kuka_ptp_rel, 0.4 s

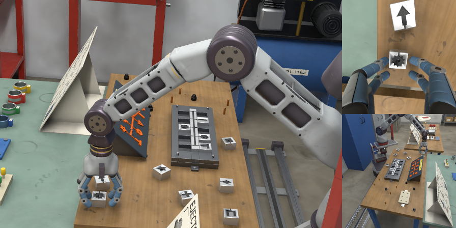R joints -40 48 84 0 47 159, 782 416 31, 0 0 -100, -49 -87 0, 44, tips 19 -29 147, 18 31 147, -18 30 147, -18 -30 147. Torso joints 396. Base. Camera -302 1106 967, 68 -57 -46, -61 -79 8

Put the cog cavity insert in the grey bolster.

PTP_REL {A1 0.03, A2 0.26, A3 -0.04, A4 0.00, A5 -0.22, A6 -0.03}
GRIP(21.4)
SET_thumb({thumb_x 0.0, thumb_y 7.7, thumb_z -3.2})
SET_index({index_x 0.0, index_y -12.4, index_z -4.4})
SET_middle({middle_x 0.0, middle_y -11.1, middle_z -3.9})
SET_ring({ring_x 0.0, ring_y 10.9, ring_z -3.9})
